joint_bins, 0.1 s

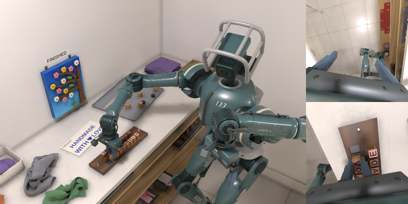R joints 87 33 -95 76 -92 83 19, 552 -190 848, 0 0 -100, 42 -91 0, 21. L joints -9 129 32 98 131 -100 26, 369 348 1164, 0 0 -100, 0 -100 0, 110. Torso joints 335. Base. Camera 866 832 1927, -38 -71 -59, -88 48 -1

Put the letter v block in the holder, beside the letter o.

127 128 128 128 127 127 128 30 128 128 128 128 128 128 128 255 128 128 128 128
